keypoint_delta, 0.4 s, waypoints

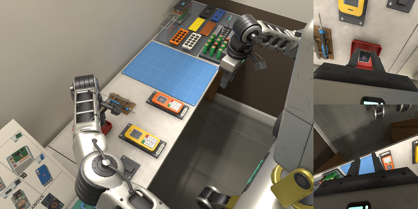R 262 587 563, 0 100 0, -65 0 -76, 35. L -183 703 444, 0 100 1, -52 1 -85, 35. Base. Camera 759, 2 79 61, 100 -3 0

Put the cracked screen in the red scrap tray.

R500500500 L500533498501501504497501496 B500500500
